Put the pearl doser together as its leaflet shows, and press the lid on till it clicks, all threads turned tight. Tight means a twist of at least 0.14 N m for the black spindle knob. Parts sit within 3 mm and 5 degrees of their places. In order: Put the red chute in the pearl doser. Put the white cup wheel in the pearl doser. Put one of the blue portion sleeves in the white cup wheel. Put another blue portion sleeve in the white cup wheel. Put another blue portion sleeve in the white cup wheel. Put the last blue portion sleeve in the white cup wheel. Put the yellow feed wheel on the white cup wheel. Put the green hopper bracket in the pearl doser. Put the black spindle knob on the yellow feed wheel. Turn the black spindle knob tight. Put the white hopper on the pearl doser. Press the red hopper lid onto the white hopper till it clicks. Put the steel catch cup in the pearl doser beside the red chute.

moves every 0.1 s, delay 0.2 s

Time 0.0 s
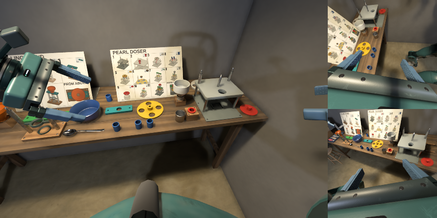C542 R581548306445556561574500567110e622584241 L451554319567566534515532407110e381573261

hold
R500497500 L500497500
R500490500e500490500 L500490500e500491500
R500482500e500482500 L500482500e500482500
R500476500e501477501 L500476500e500477501
R500476500e502476501 L500476500e500477502
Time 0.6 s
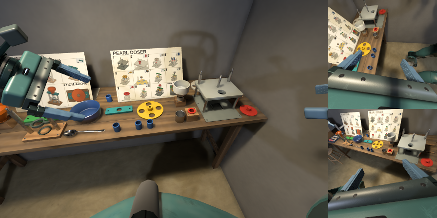C542 R581547306445556561574500567110e622585241 L451554319567566534515532407110e381574262

R500478500e501478500 L500478500e500478501
R500484500e497484498 L500484500e500482497
Re496493498 Le500490496
hold
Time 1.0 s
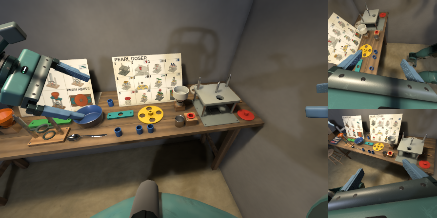C542 R581546306445556561574500567110e623584242 L451553319567566534515532407110e381573262

hold
hold
hold
R497504505
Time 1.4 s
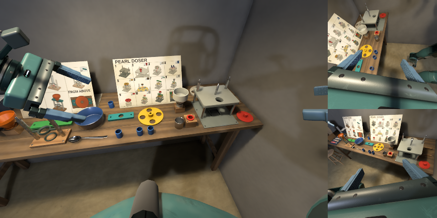C542 R581548306445556561574500567110e622584241 L451555319567566534515532407110e381573261

R494511512499499499494
R488520522499498499500
R483527530499497499494
R480532535499497498500
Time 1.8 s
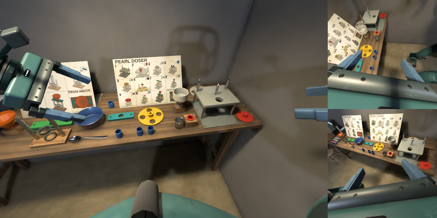C542 R579551309444557560574500568104e622584241 L451554319567566534515532407110e381573261

R480534537499497498496
R480535537499497498500
R480534537498497498495
R480534537498498498500
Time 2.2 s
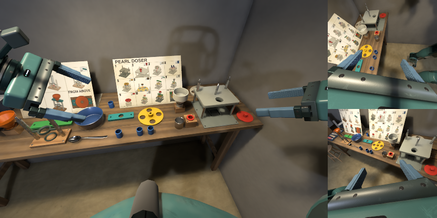C542 R570565324443560556570500571095e622584242 L451554319567566534515532407110e381573261

R481534537499498498495
R481534537499497498500e498496528
R480534538499497499496e490505533
R480534538499498499500e482514534
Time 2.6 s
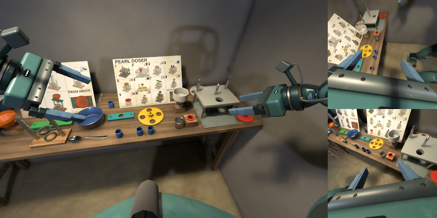C542 R562579339442563552567500574085e625578249 L451554319567566534515532407110e381573261

R480534538499498498495
R480534538499497498500
R480534538499497498495
R480534538499497498500
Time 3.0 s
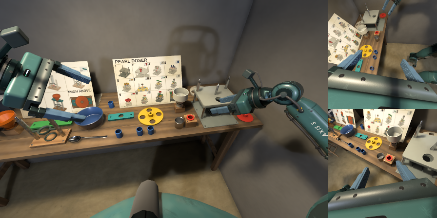C542 R553593355442566548563500577076e618582263 L451554319567566534515532407110e381573261

R480534537499498498497
R483536532499498499500
R486537526499498499500
R492531515
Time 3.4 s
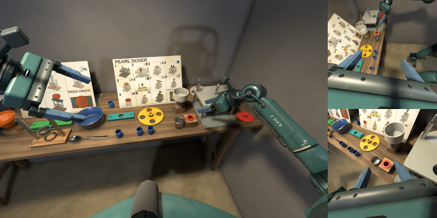C542 R545608370441568544560500580068e606588277 L451554319567566534515532407110e381573261

R497522507
R500511501
R500504500
hold
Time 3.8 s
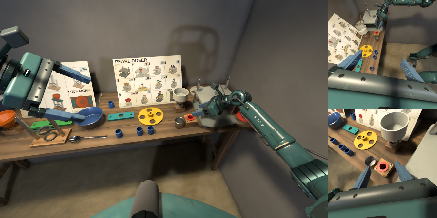C542 R542619375441569542558500581068e599591281 L451554319567566534515532407110e381573261

hold
R497506501500500499497
R493512503
R490518504500500500496
R489521505500501500493
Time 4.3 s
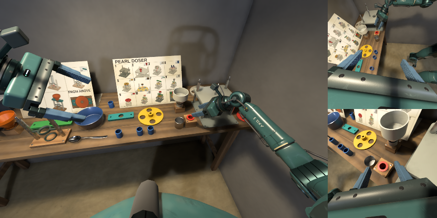C542 R541621375441569542558500581065e598592281 L451554319567566534515532407110e381573261

R490521505
R492517505
R495514504
R496511503
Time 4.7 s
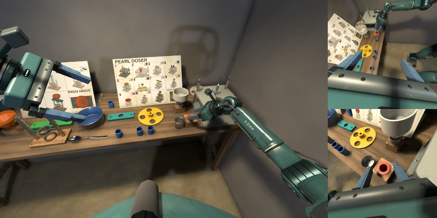C542 R537629377442569543559500581058e593594283 L451554319567566534515532407110e381573261

R498507501
R499502500500500500497
hold
R500500500500500500475
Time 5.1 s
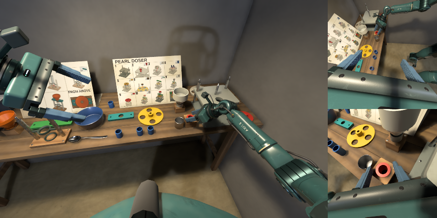C542 R535633378442569543559500581058e591595283 L451554319567566534515532407110e381573261

hold
hold
hold
hold
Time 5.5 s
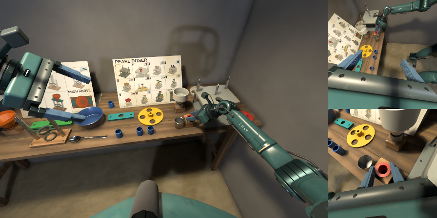C542 R535634378442569543559500581040e591595283 L451554319567566534515532407110e381573261

hold
R500492500e499500501
R500483500e501498502
R499474500
R500468501
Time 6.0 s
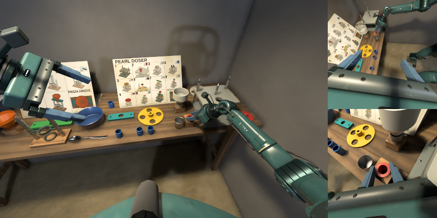C542 R535633378442569543559500581040e591595283 L451554319567566534515532407110e381573261

R501460501500505500500
R501456501500510500500
R505454503500514500500
R510456506500517501500
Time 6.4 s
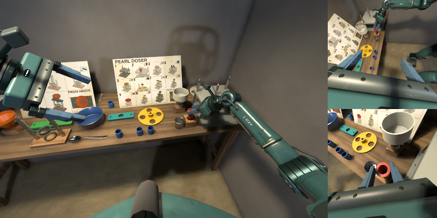C542 R535620379443569544561500579040e593592285 L451554319567566534515532407110e381573261

R520466511500518501500e503494504
R530476515500519501500
R539486519500519500500
R545491522500519500500
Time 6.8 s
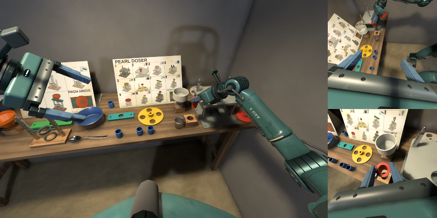C542 R540602381455569557578500563040e596589287 L451554319567566534515532407110e381573261

R549496523500518500500
R552499523500519500500
R551503523500518500500
R546506521500517500500
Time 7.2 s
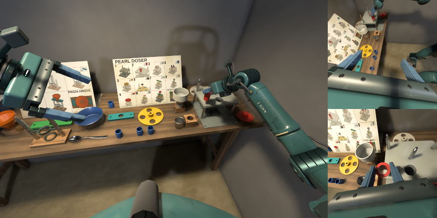C542 R558598390471569566592500539040e598586287 L451554319567566534515532407110e381573261

R532510514500512499500
R516512507
R504510502
R500505500500500500500
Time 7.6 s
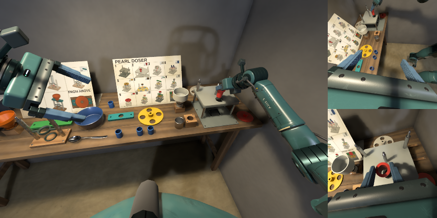C542 R576600398487570571599500517040e599583289 L451554319567566534515532407110e381573261

R499502500
hold
hold
hold
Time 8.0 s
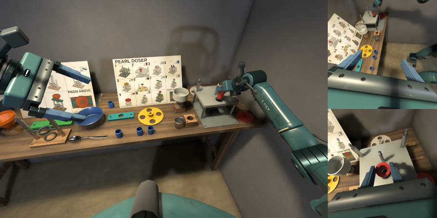C542 R577603399488570571599500516040e599584289 L451554319567566534515532407110e381573261

R501504499
R501508499501500499500
R501512499
R500514500
R500515500
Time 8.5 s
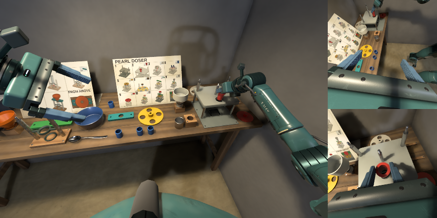C542 R578605399489569571599499516040e599585288 L451554319567566534515532407110e381573261

R500515500
R500514500
R500514500
R500513500
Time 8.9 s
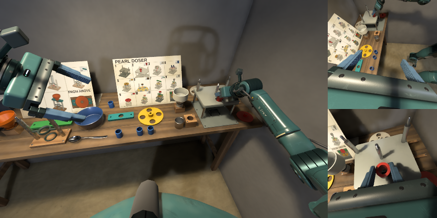C542 R578611399489569572599499516040e598587287 L451554319567566534515532407110e381573261

R500511499
R501506499
R501502500
hold
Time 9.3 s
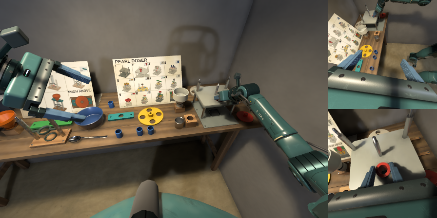C542 R578616398489569572599499516040e598588286 L451554319567566534515532407110e381573261

hold
R500501500
hold
R500501500499501500514
hold
R500501500500500500500
hold
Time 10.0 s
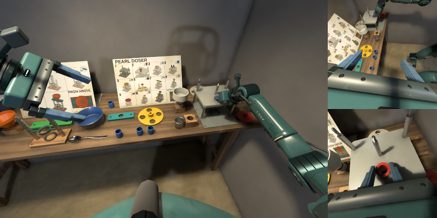C542 R578616399489569571599499516042e598588286 L451554319567566534515532407110e381573261

hold
hold
R499495497e500502499
R500487494e503500497
R501474490500499500500e509496496
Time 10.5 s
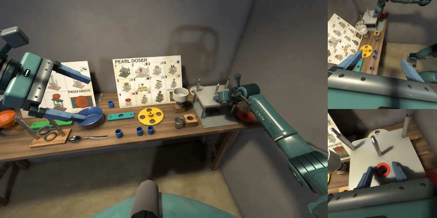C542 R578616399489569572599499516053e598588286 L451554319567566534515532407110e381573261

R503464487
R503458488499500500500
R504457492498501501500
R504465496
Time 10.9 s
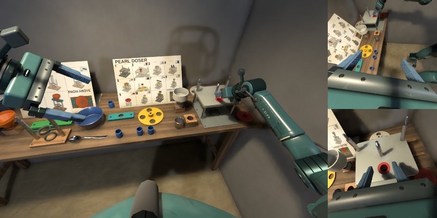C542 R578607394489569571599499517054e601587284 L451554319567566534515532407110e381573261

R503477497
R501490498499500500500
hold
hold
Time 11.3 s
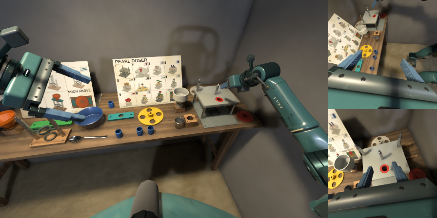C542 R580593392489570570599500516054e604582286 L451554319567566534515532407110e381573261

hold
hold
B507500501
B518499503
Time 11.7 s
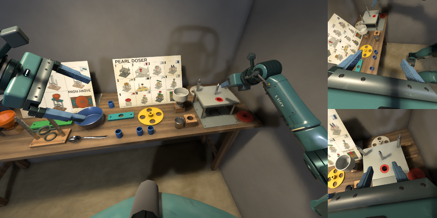C542 R580592392489571570599500516054e604581286 L451554319567566534515532407110e381573261

R500501502 B532499504
B544499506
B554498507
B561498508
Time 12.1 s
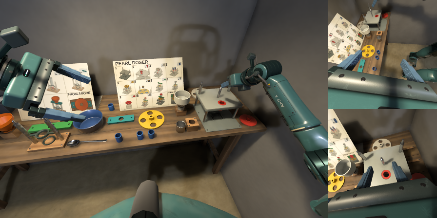C542 R580592392489571570599500516054e604582284 L451554319567566534515533407110e381573260

B565498509
B565498509
B563498509
B558498508
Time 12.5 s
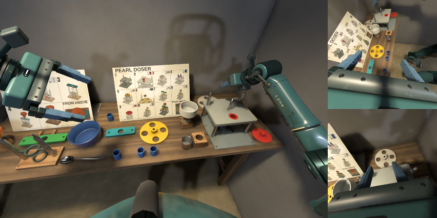C542 R580592392489571570599500516054e604581282 L451554319567566534515532407110e381573258

B551499507
B541499505
B529499504
B515499502
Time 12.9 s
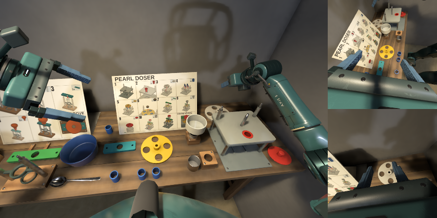C542 R580592392489571569599500516054e604581286 L451554319567566534515532407110e381573261

hold
hold
hold
hold
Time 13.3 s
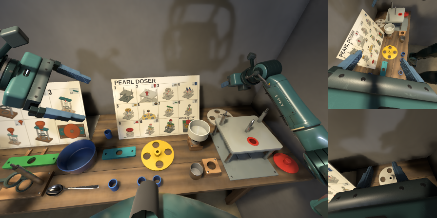C542 R580592392489571570599500516054e604581286 L451554319567566534515532407110e381573261

hold
hold
hold
Re505495499
Re512487498
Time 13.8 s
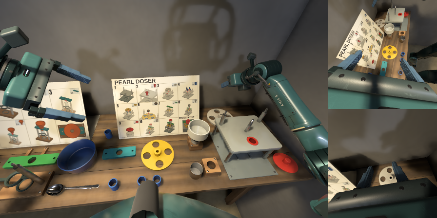C542 R580592392489571570599500516054e604581286 L451554319567566534515532407110e381573261

R500499500e517481498
Re517478498
Re516478497
Re514477498
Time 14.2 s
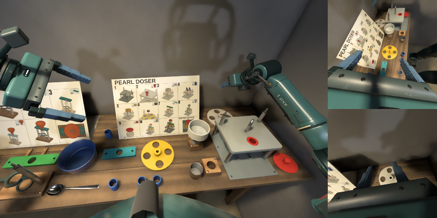C542 R580592392489571570599500515054e608577286 L451554319567566534515532407110e381573261

Re512478499
R500500500e511478499
Re510478499
Re507482500
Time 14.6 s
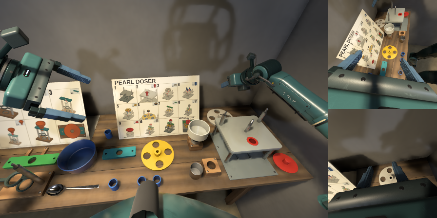C542 R580592392489571570599500515054e614568285 L451554319567566534515532407110e381573261

hold
hold
hold
hold
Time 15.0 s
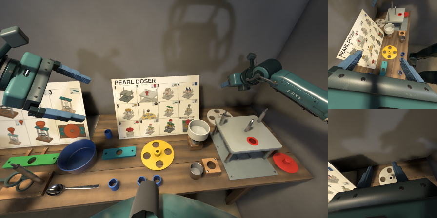C542 R580592392489571570599500515054e617561285 L451554319567566534515532407110e381573261

R501507499498503501500
R502516498496507501500
R502526497493511501500
R503532496492513501500
R503535495491515501500
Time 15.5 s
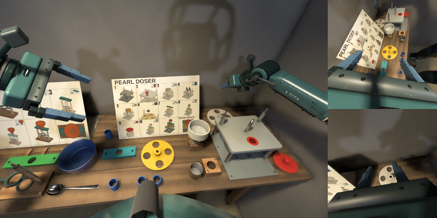C542 R580595391492573568599501511054e616562285 L451554319567566534515532407110e381573261

R503536495491515501503
R503536495491515501500
R504535494491515501500
R503535494491516501500
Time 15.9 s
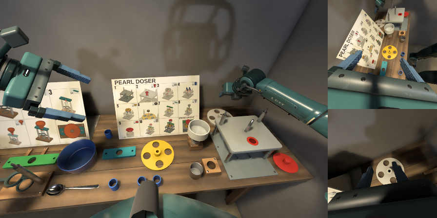C542 R581609390504581559599503490055e612566289 L451554319567566534515532407110e381573261

R503534494491515501500
R502528495493512501500
R502520497495509501500
R501510498497505501500
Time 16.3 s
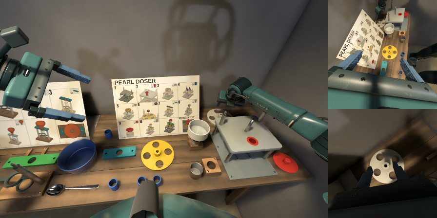C542 R583625387515588544594501466057e604571293 L451554319567566534515532407110e381573261

hold
hold
hold
hold
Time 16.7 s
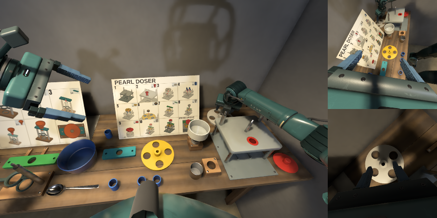C542 R583629386517590540592501460057e602572294 L451554319567566534515532407110e381573261

R501506502500502499497
R501513504499505499492
R501519506499506499500
R503521506500506499500
R503521505500504499500
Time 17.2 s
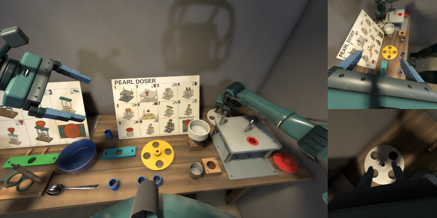C542 R584631387519590539590500457048e600573295 L451554319567566534515532407110e381573261

R503518504500502500495
R502514503
R501511502500500500500
R501506501
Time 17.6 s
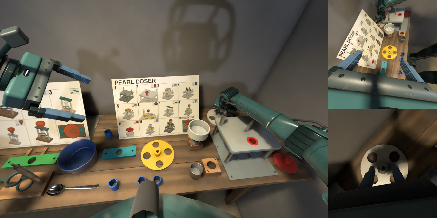C542 R585639389522590538588499452044e595576298 L451554319567566534515532407110e381573261

hold
R500500500
R500500500500500500474
hold
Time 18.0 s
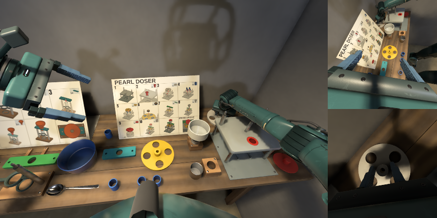C542 R585642390522590538588499452044e593576298 L451554319567566534515532407110e381573261

hold
hold
hold
hold
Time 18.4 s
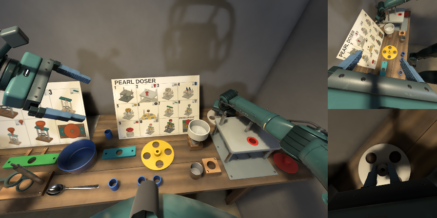C542 R585642390522590538588499452029e593576298 L451554319567566534515532407110e381573261

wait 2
R500492500
R500481500
R500464501500501500500
R500453500500503500500
R500445500500503500500
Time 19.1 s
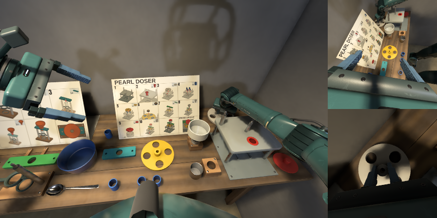C542 R585637390522590537588499452029e595575298 L451554319567566534515532407110e381573261

R500444499500503500500
R500443497500503500500
R501444493500504500500
R502449482500504501500
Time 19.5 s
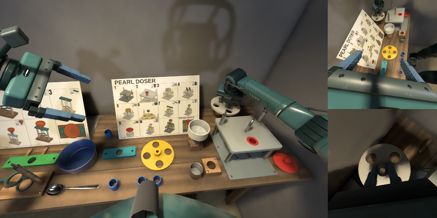C542 R585615389524590537585499448029e599568299 L451554319567566534515532407110e381573261

R504456470500504501500
R506468458500504500500
R506480449500504500500
R506492445500504500500
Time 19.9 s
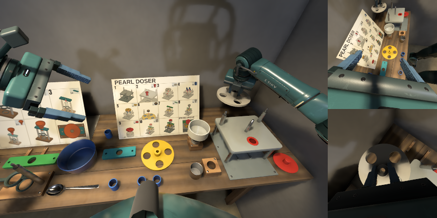C542 R586594380525590536582500443029e606561296 L451554319567566534515532407110e381573261

R506498443499503500500
R505501444499503500500
R505501447499503501500
R504501459
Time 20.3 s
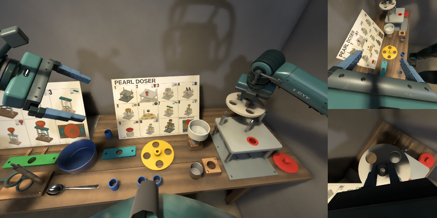C542 R589591355528589535579500439029e622558279 L451554319567566534515532407110e381573261

R503500473499501500500
R501501487499501500500
hold
hold
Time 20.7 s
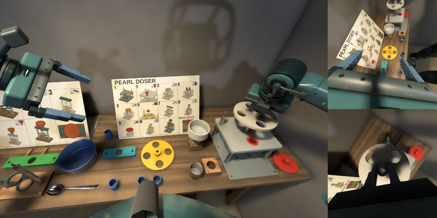C542 R591591343528590534578500437029e627555271 L451554319567566534515532407110e381573261

hold
R500503500500495500500
R501506500500490499500
R501509500500488499500
R501511500500489499500
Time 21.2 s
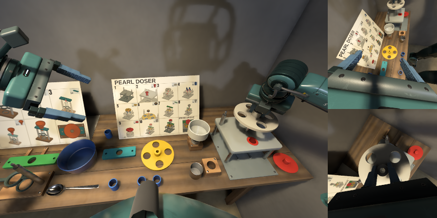C542 R591591342527590534579500439029e627554270 L451554319567566534515532407110e381573261

R501513500500493500500
R501513500500497500500
R500514500
R500514500
